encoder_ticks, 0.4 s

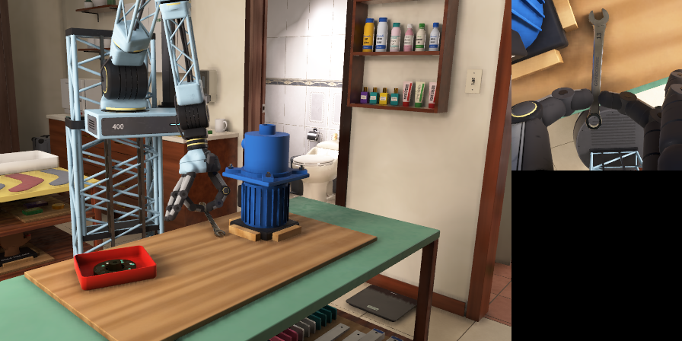R joints 2 39 18 143 40 -24 66, 512 94 851, 31 -1 -95, -9 -100 -2, 6, tips 0 -17 158, 30 105 172, 0 12 159, -30 100 174. Torso joints 565. Base. Camera 1687 -441 1240, -84 50 -21, 51 86 2
2076,2494,2258,3673,2507,1774,2794,6,0,-17,158,30,105,172,0,12,159,-30,100,174,565,0,0,2048

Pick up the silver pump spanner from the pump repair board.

2075,2491,2248,3669,2513,1783,2787,0,0,-11,155,30,108,170,0,4,156,-30,95,176,565,0,0,2048
